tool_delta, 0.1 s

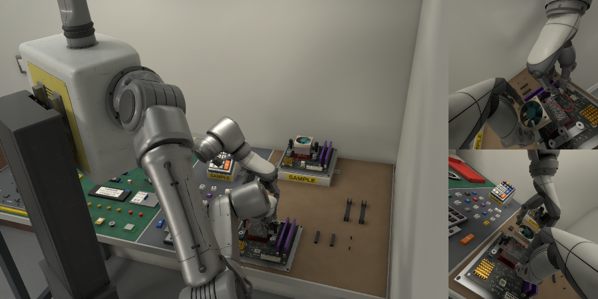R 46 792 898, 2 100 7, 35 -7 93, 0, tips 17 41 134, 18 59 135, 7 48 68, -11 47 60. L 61 769 1001, 2 100 -1, -94 2 35, 35, tips 13 -14 134, 17 -83 135, 7 -48 68, -11 -47 60. Base. Camera 880, -4 51 86, 100 7 0

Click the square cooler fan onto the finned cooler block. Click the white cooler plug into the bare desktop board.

R503483512500500500501t505519492i503482492r500500500 L512499504500500500484t502478497i502521496m500500500r499501500 B500500500
